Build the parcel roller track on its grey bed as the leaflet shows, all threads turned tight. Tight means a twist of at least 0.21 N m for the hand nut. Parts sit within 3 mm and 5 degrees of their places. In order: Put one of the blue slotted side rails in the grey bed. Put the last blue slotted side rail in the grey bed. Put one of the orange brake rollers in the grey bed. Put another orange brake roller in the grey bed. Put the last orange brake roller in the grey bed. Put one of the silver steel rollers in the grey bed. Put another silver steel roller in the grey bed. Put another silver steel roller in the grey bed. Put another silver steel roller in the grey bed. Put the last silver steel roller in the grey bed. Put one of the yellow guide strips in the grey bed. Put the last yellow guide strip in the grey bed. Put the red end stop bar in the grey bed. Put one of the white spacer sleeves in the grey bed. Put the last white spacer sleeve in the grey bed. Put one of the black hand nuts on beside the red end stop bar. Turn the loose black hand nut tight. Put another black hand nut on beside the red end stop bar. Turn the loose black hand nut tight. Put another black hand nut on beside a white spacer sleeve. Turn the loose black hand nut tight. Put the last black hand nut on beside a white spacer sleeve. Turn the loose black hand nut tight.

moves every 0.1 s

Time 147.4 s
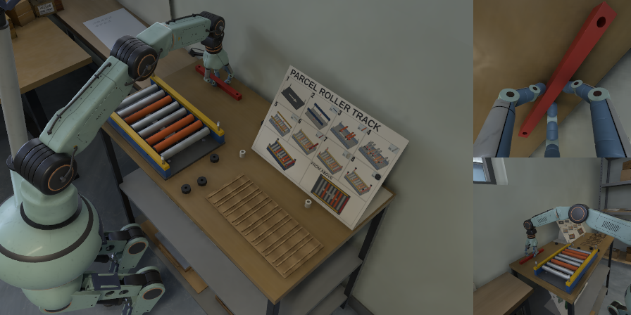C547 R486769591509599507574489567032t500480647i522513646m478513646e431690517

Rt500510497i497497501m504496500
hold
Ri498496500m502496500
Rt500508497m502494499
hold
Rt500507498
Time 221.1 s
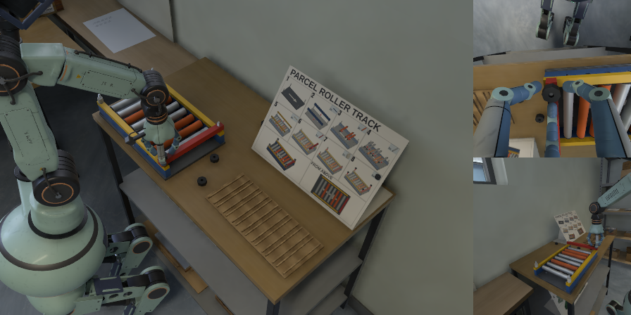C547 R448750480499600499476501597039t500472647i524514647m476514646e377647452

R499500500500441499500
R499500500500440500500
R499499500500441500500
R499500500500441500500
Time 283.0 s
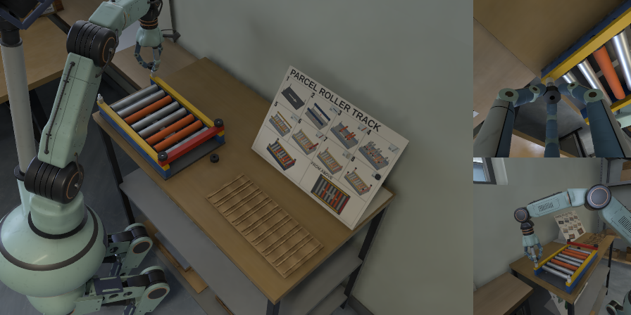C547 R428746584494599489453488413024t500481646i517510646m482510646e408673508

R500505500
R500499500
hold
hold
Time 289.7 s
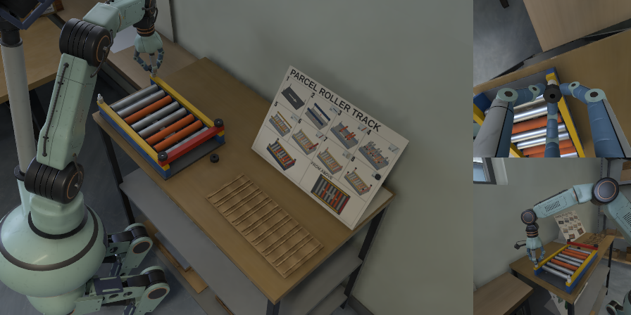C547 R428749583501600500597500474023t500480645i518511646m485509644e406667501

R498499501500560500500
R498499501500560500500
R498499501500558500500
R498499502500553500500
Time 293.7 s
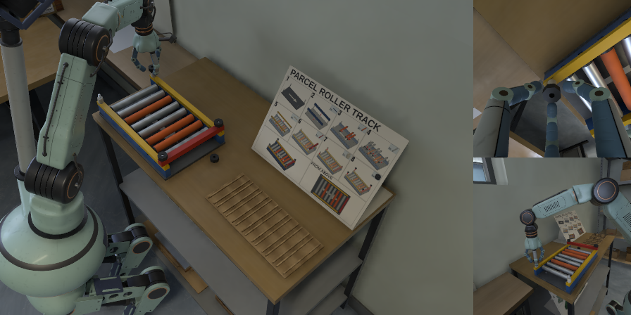C547 R427749584502600499456500410039t500472647i524514646m476514646e406667502

hold
hold
R500500500500503500500t500509500i494496500m507496500
R500500500500508500500t500512500i490495500m510494500
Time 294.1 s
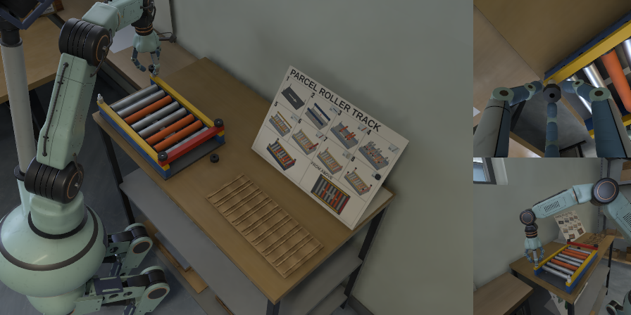C547 R427749584502600499456500410036t500474647i523513646m477513646e406667502

R500500501500528500500t500508500i490495500
R500501501500548500500t500499499i501500500
R500501500500558500500t500506497i495497497m503498498
R500501501500559500500t500512495i488493494m509494495
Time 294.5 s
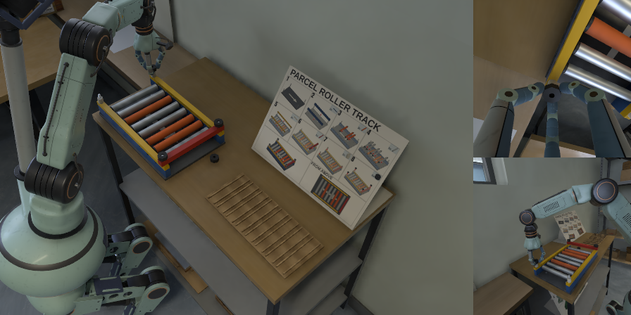C547 R427749584502600499412501452025t500478647i519511647m485510647e406668503

R501500501500560500500t500518493i482490491m515490491
R501500500500560500500t500519492i481489490m516489490
R501500500500559500500t500518492
R501499500500559500500i483489490
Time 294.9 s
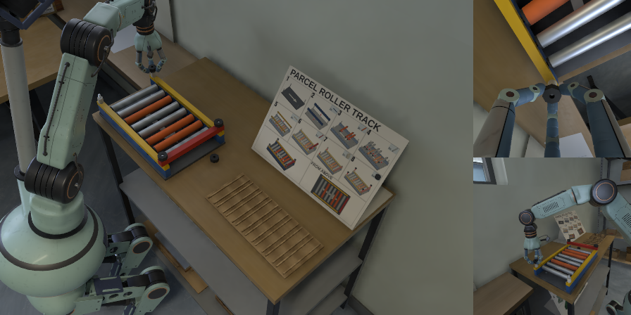C547 R428749585501600499408502539022t500480647i517511646m485509646e406668503

R501499500500559500500
R501500499500559500500
R500500499500559500500
R500499499500560500500i483488490m516488489
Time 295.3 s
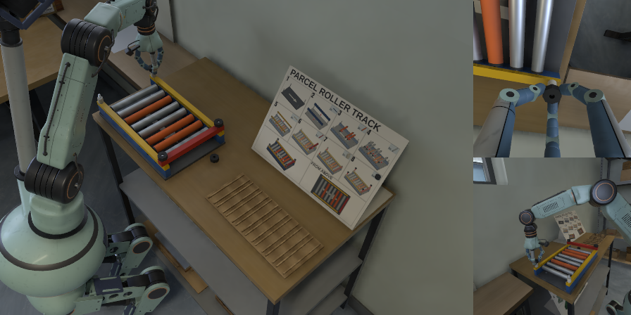C547 R428749584501600498472502596022t500480647i517511646m485509646e406668503

R500499499500560500500
R499500499501559500500
R499499499501560500500
R499499499500560500500i484487490
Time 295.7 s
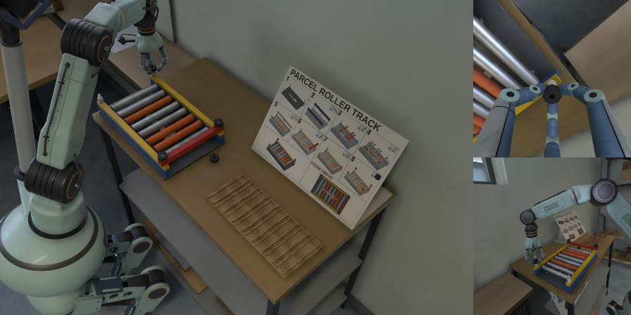C547 R429749584500600499558500581022t500480647i517511646m485509646e407668502

R499499499500560500500
R498499499501559500500
R498499500501560500500
R498499500500560500500
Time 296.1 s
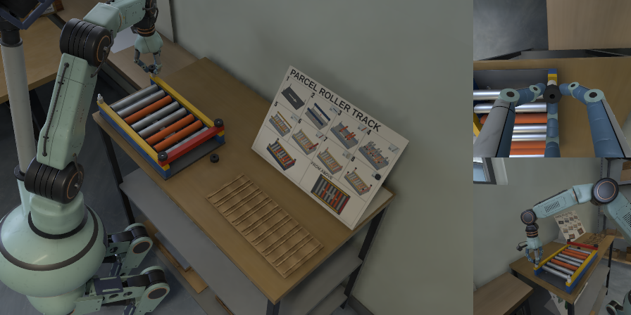C547 R428749583500600500600500506022t500480647i517511646m485509646e406667501

R498499500500560500500
R498499500500560500500
R498499501500559500500i484486490m516487489
R498499501500559500500
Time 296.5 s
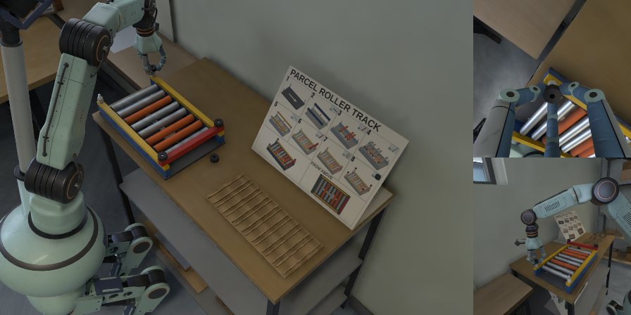C547 R428749583501600500567500426022t500480647i517511646m485509646e406667501

R498499501500558500500
R499499501500552500500
R499499501500531500500
R499499500500512500500
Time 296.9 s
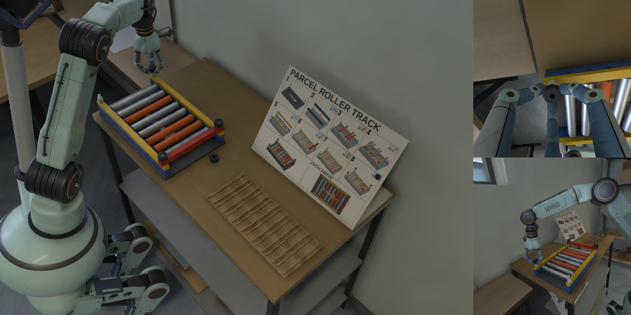C547 R427749584501600500503500400022t500480647i518510646m485509646e406667502

hold
Rm515486490
R500499500500499500500t500511495i489491494m509491494
R500499500500497500500t500504498i496497498m503497498
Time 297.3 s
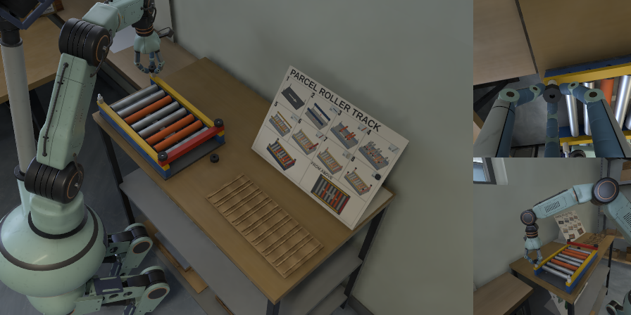C547 R427749584501600500501500400022t500480647i518510646m485509646e406667501

R500499500500492500500t500499500i501500500m499501500
R500500500500472500500t500497500i503501500m498502500
R500500500500452500500t500495500i504502500m496502500
R501500499500442500500t500493499i507503499m493504500
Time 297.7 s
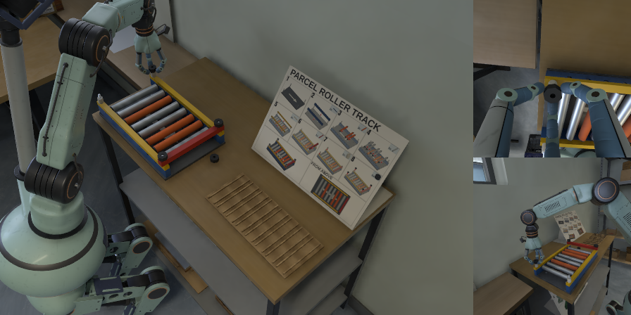C547 R427749584501600500540500408030t500476647i521513647m483511646e406667501

R502500500500440500500t500495500i506502500
R502500500500441500500t500498500i502501500m495502501
R501500500500440500500
R501500500500441500500
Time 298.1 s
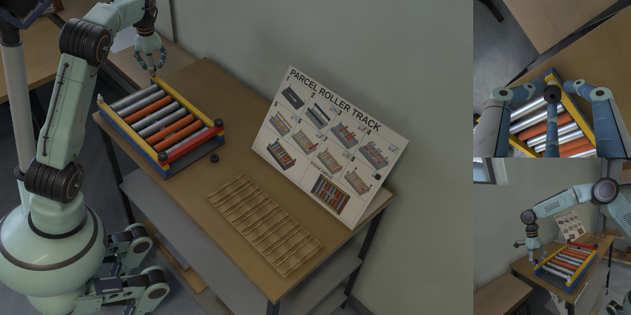C547 R428749583500600500597500474040t500472647i525515646m476514647e406667501

R501500501500441500500i499499500
R501500501500441500500
R501500501500440500500
R500500501500440500500
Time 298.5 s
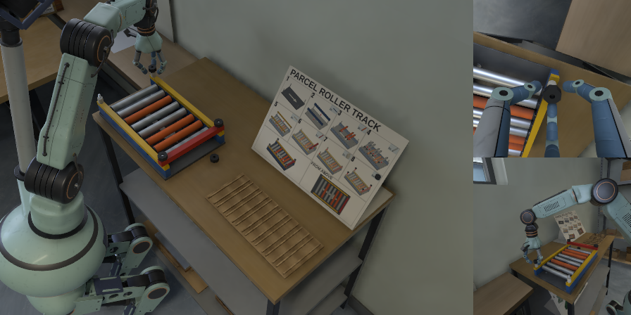C547 R428749584500600500580500560040t500472647i524514646m476514647e407668502

R500500501500441500500
R500500501500441500500
R500500501500441500500
R499500501500440500500
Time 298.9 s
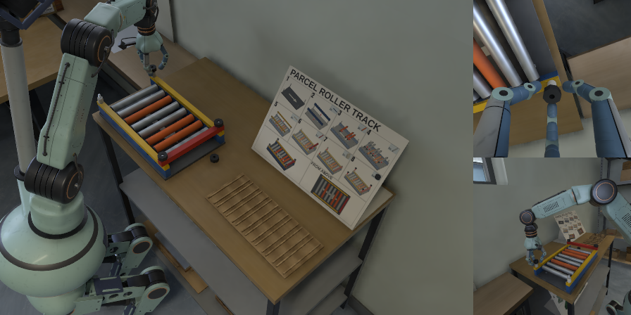C547 R428749584500600499504501600040t500472647i524514646m476514647e407668503

R499500501500440500500
R499500501500440500500
R499500501500440500500
R499500500500440500500
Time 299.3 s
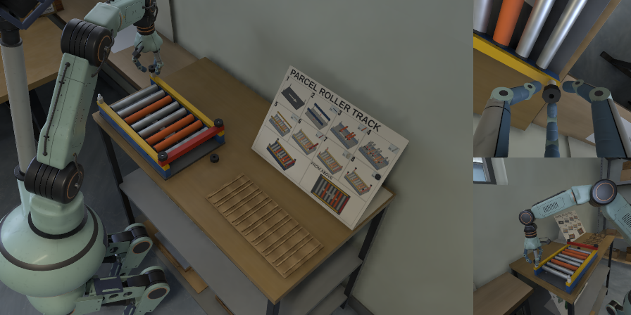C547 R428749585501600499424501565040t500472647i524514646m476514647e406668503

R499500499500441500500
R498500499500441500500
R498500499500441500500
R499500499500441500500
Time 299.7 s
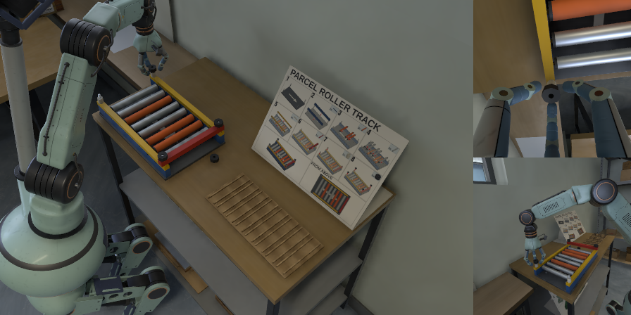C547 R427749584501600499402501482040t500472647i524514646m476514647e406668503

R500500499500441500500
R500500499500442500500
R499500499500448500500
R499500500500468500500
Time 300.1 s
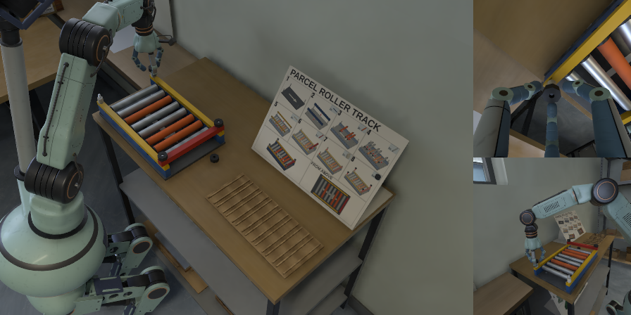C547 R427749584502600499448500414040t500472647i524514646m476514647e406667502

R500500500500489500500
hold
hold
R500500500500502500500t500507500i496498501m506497500
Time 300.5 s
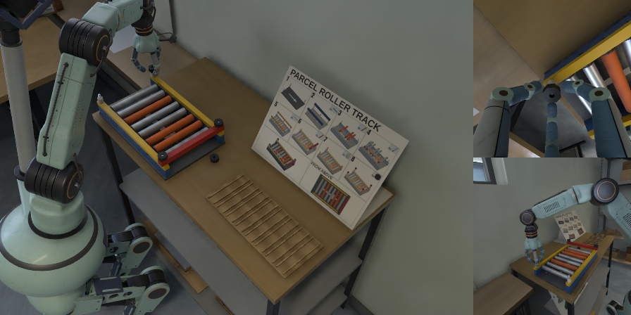C547 R427749584502600499457500410040t500472647i524514646m476514647e406667502

R500500500500508500500t500513500i490495501m511494500
R500500501500528500500i490494500
R500500501500548500500t500503498i496498498m504498498
R500501500500558500500t500507495i490495493m507496494
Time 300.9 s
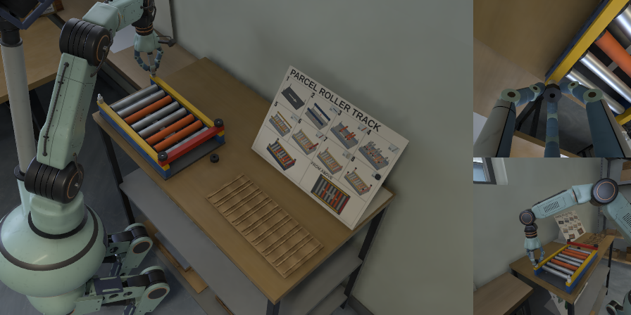C547 R427749584502600499425501434025t500479648i519511648m484509647e406668502

R500501500500559500500t500513492i484491489m513492490
R501499501500559500500
R501499501500559500500i486492492
R501498500500560500500m511492493
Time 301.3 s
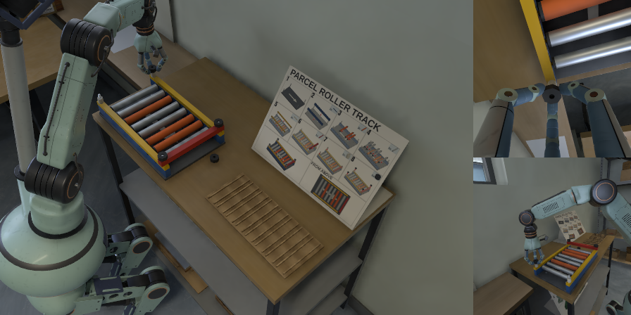C547 R428750585501600499401501517022t500479646i517510645m486509644e406668503

R501498500500560500500
R501499500500560500500
R501498499500559500500
R501498499500560500500
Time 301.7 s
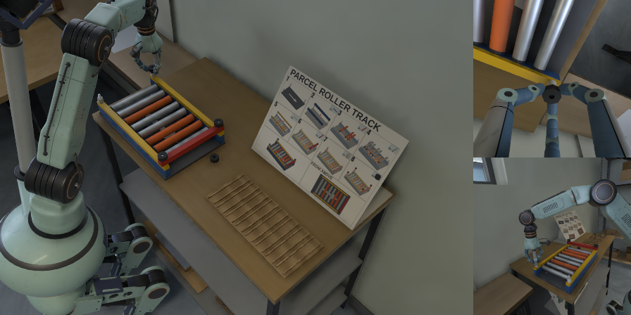C547 R428750585500600498452502587023t500479646i517510645m485509645e406669503

R500499499500560500500
R500498499500559500500
R500498499500559500500
R499498499501560500500t500513494i487490492
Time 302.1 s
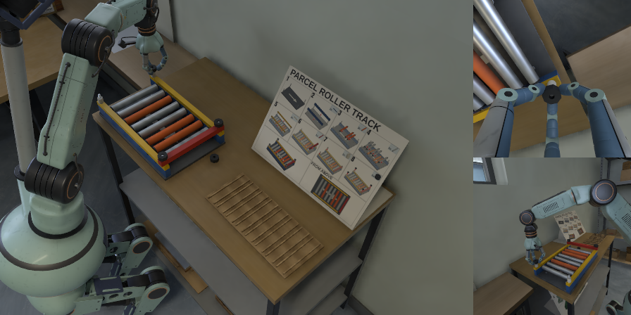C547 R429750584500600499537501593023t500479646i517511645m485509645e407668503

R499498499501561500500
R499498499500560500500
R498498499500560500500
R498498499500559500500
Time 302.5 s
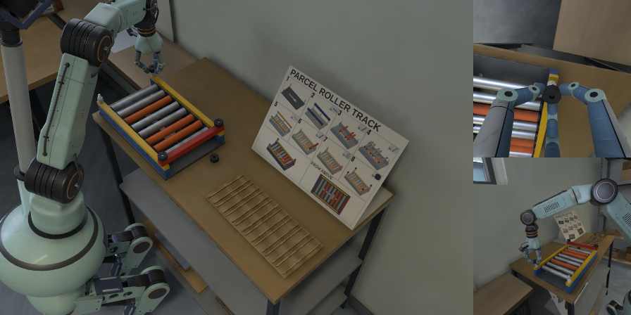C547 R428750584500600500596500527023t500480646i517511645m485509645e407668502

R498498500500559500500
R498498500500560500500
R498498500501560500500
R498498500500560500500i487489492m511490493
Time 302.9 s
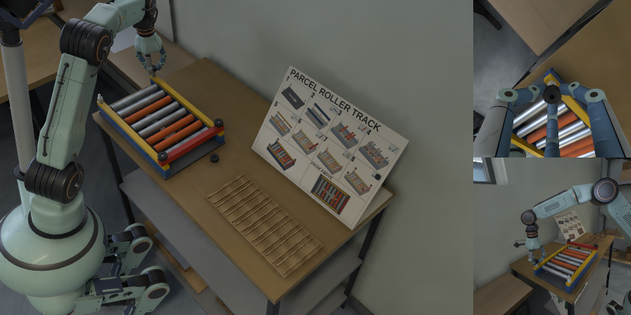C547 R428750583501600500582500442023t500480646i517511645m485509645e406667501

R498498501500559500500
R498498501500558500500
R498498501500552500500
R499498501500532500500
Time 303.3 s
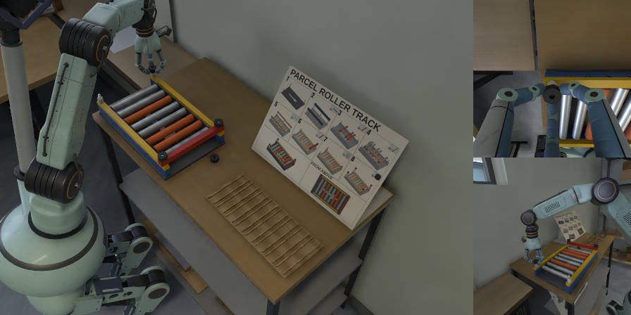C547 R427750584501600500512500401023t500480646i518510645m485509645e406667502

hold
hold
hold
R499498500500498500500t500507497i493494496m505495497
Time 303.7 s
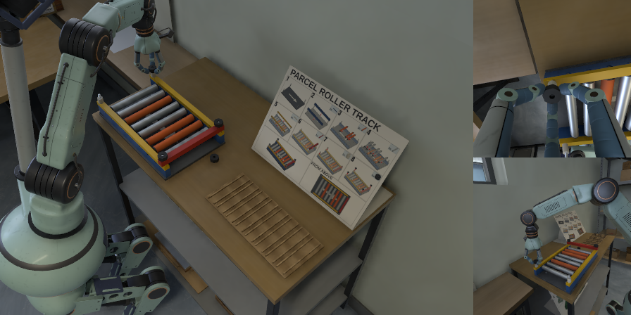C547 R427750584501600500501500400023t500480646i518510645m485509645e406667502

R499498500500492500500t500499500i499500500m501500500
R500498500500471500500t500498500i502501500m498501500
R501499500500451500500t500496500i503501500m496502500
R501500499500442500500t500496500i503500500
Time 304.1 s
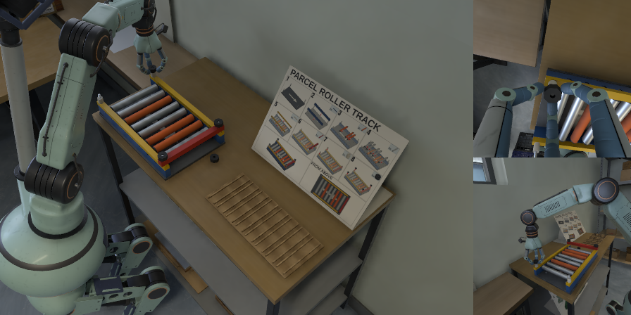C547 R427749584501600500550500413030t500476646i521513646m483511645e406667501

R501500500500441500500
R501500500500440500500i502501500m496502501
R502501500500441500500t500499500m496502501
R502500500500440500500t500499500i502501500m496502501
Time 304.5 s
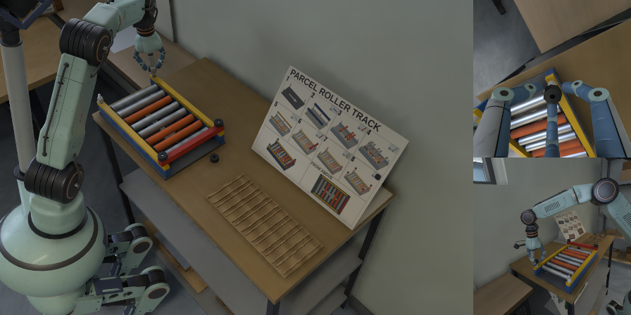C547 R428749584500600500599500486035t500474646i523513646m479513646e406667502

R501500501500441500500
R500500501500440500500t500499501i501500501m498501501
R500500501500440500500
R501500501500441500500t500499500
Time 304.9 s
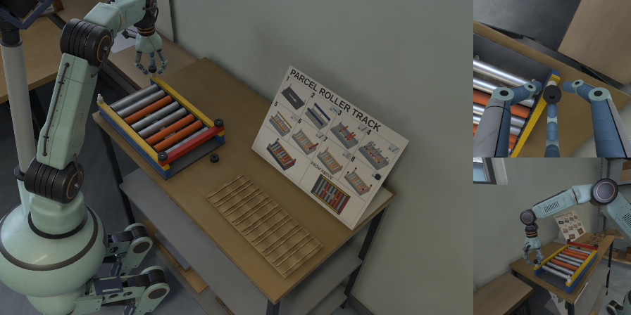C547 R428749584500600500573500568039t500472647i524514647m476514647e406668502

R501500501500440500500
R500500501500441500500
R499500501500441500500
R499500501500441500500
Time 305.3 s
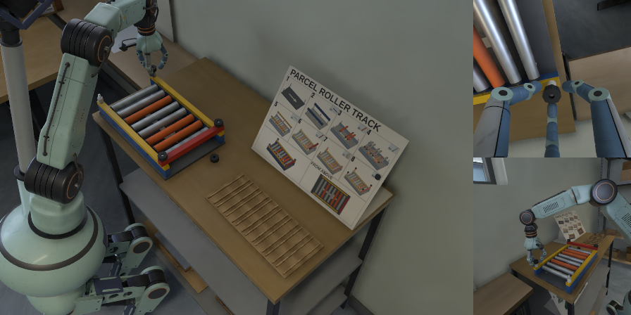C547 R428749584500600499492501600039t500472646i524514647m476514647e407668503

R499500501500440500500
R499500501500440500500
R499500500500440500500
R499500500500440500500
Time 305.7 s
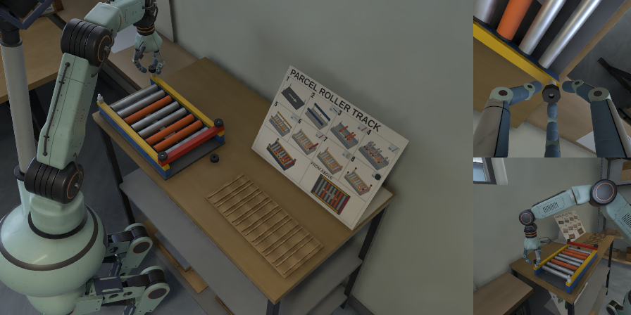C547 R428750585501600499417501556039t500472646i524514647m476514647e406668503

R499500500500441500500
R498500499500440500500
R498500499500441500500
R499500499500441500500
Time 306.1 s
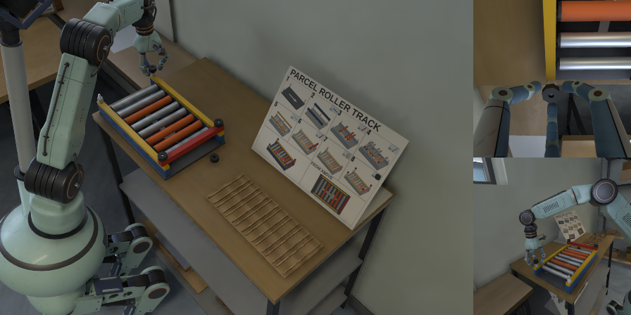C547 R427750584501600499405501470039t500472646i524514647m476514647e406668503

R500500499500441500500
R500500499500444500500
R500500499500449500500
R500500499501469500500
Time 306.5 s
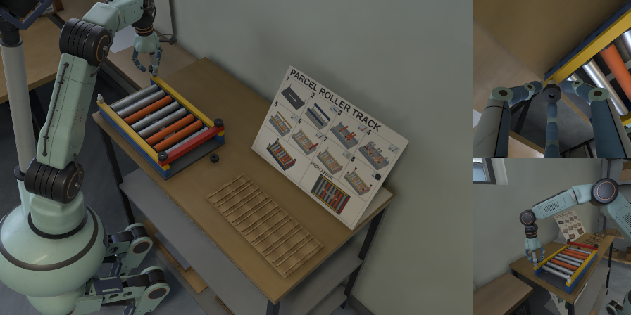C547 R427750584502600499453500411039t500472646i524514647m476514647e406668502

R500500500501489500500
R500499500500498500500
hold
hold
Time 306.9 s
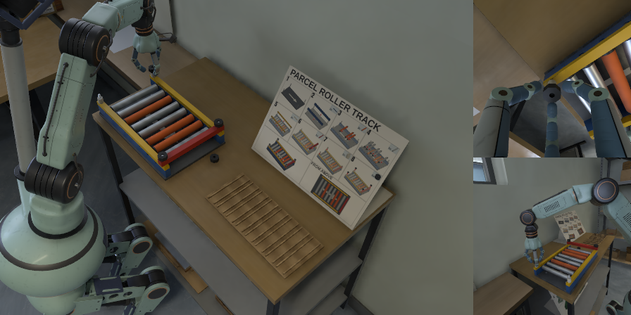C547 R427749584502600499457500410039t500472646i524514647m476514647e406667502

R500500500500503500500t500505500i494497500m505497500
R500500500500509500500t500511500i490494500m510494500
R500501501500528500500t500511500i493496500
R500501501500548500500t500499500i499500499m505497500
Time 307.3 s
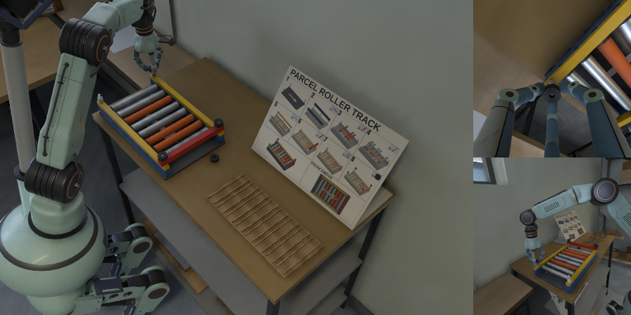C547 R427749584502600499433501426025t500479648i519511648m484510647e406667502

R500501501500558500500t500503498i493496497m503498498
R500500501500559500500t500510495i486492493m509494494
R501500501500560500500t500516493i481489490m515489490
R501500501500560500500t500517492i480489489m516488489
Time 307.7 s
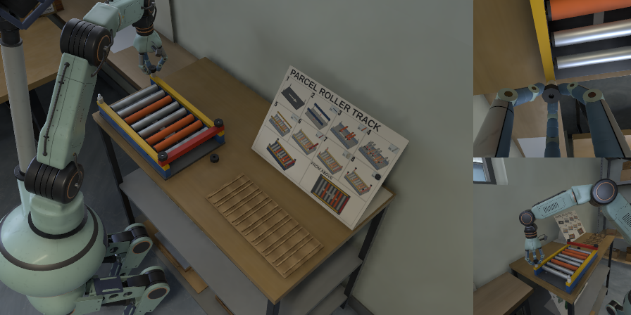C547 R427750584501600499400501506022t500479646i516510646m486509646e406668503

R502499501500559500500m516489490
R502499500500560500500t500516493
R502499500500560500500m515489490
R501499499500559500500
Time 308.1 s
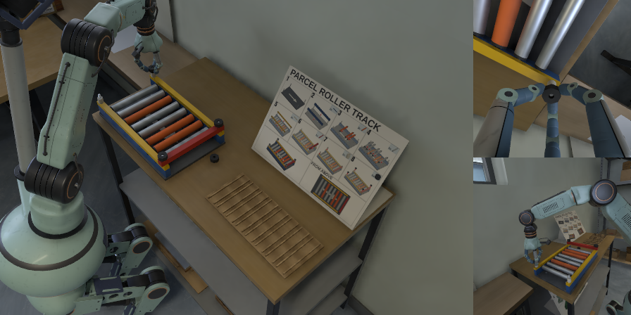C547 R428750585501600498442502581022t500479646i516510646m486509646e406669503

R501499499500560500500i483487490m515488490
R501499499500560500500
R501499499500560500500
R500499498500559500500
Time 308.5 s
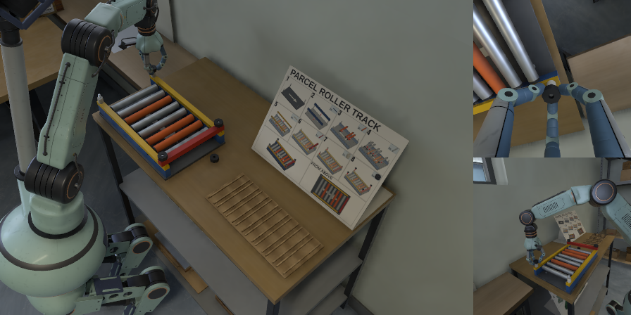C547 R428750584500600499528501596022t500479646i516510646m485509646e407668503

R500499498500560500500
R499499498500560500500
R499499498500560500500
R498499498500560500500
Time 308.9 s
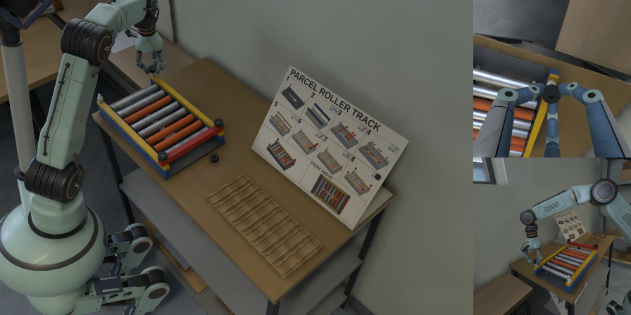C547 R429750584500600500592500538022t500479646i516510646m485509646e407668502

R498499499500560500500
R498499499500560500500
R497499499500560500500
R497499500500560500500i483486490m515487490
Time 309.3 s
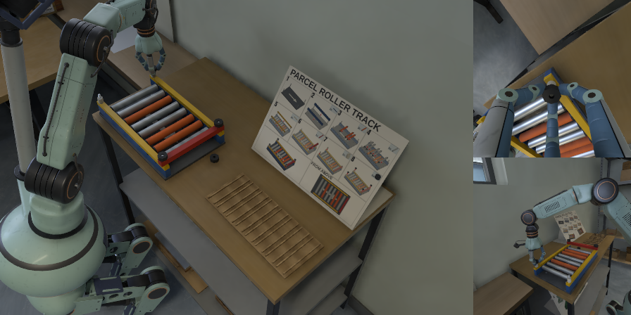C547 R428750583501600500587500451022t500479646i516510647m485510646e406667501

R497499500500560500500
R497499501500559500500
R497499501500558500500
R498499501500551500500
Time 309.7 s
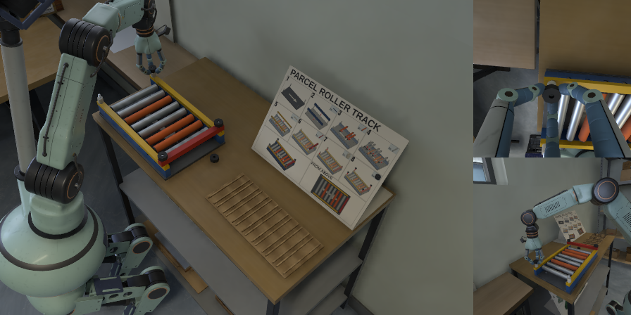C547 R428750583501600500519500402022t500479646i516510647m485509646e406667501

R498499501500532500500
R499499501500512500500
R499499501i483486489m514486490
hold
Rt500512494i487489492m511490493
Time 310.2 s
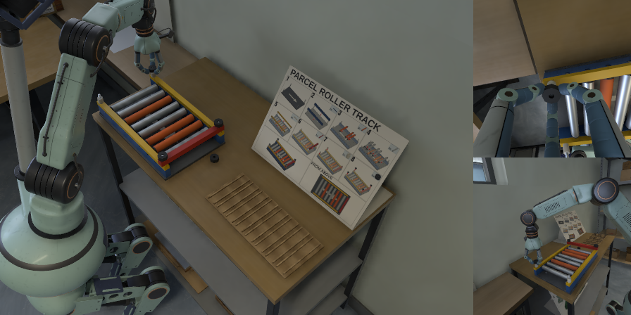C547 R428750583502600500500500400022t500479646i516510647m485509646e406667502

R499499501500497500500t500504498i495496498m504497498
R499499501500491500500t500499500i501501500m499501500
R499499501500471500500t500497500i503501500m497502500
R500500500500451500500t500495500i504501500m496502500
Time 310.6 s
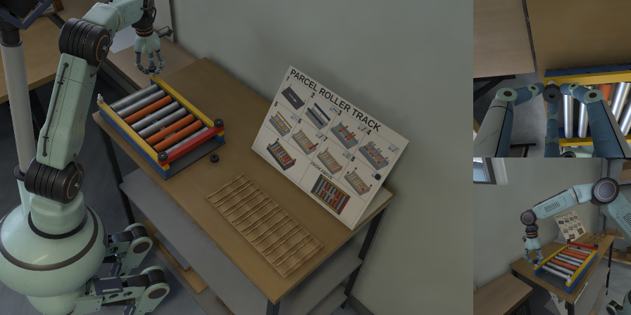C547 R427750584502600500519499402027t500477646i518513647m484510646e406667502

R501500500500441500500t500493500i507502499m493504500
R501500500500440501500t500497500i507501499
R501501500500441501500t500499500i504501499m495502500
R502501500500440500500i501500500
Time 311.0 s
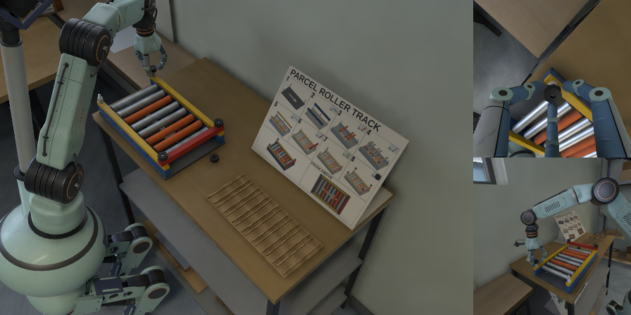C547 R428750584500600500588500453039t500472646i525514646m477514646e406667502

R501500500500440500500
R501500501500440500500
R501500501500441500500
R501500501500441500500
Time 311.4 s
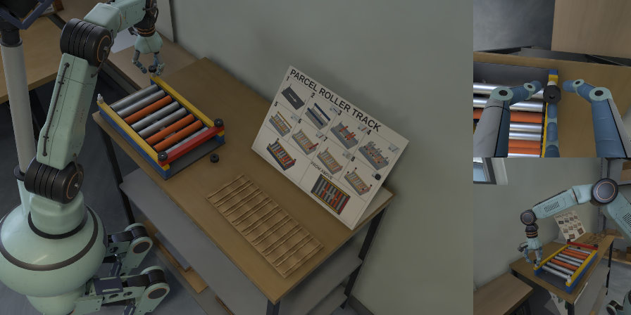C547 R428750584500600500592500540040t500472646i525514646m476514646e407668502

R500500501500440500500
R500500501500440500500
R500500501500440500500
R500500501500440500500
